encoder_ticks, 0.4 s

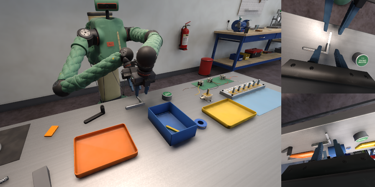R joints 52 37 -44 112 31 -98 54, 852 -220 57, 63 -10 -77, 16 99 0, 34. L joints 93 -12 -95 34 -75 101 -143, 923 -234 67, -26 4 -97, 17 99 0, 42. Torso joints 500. Camera 1449 -602 421, -72 50 -49, 57 82 -1
2645,2473,1551,3327,2401,934,2666,34,3111,1912,970,2437,1197,3199,423,42,500

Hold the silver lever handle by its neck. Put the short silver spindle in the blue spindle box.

2641,2473,1537,3296,2391,967,2666,34,3093,1918,963,2450,1189,3181,427,42,499
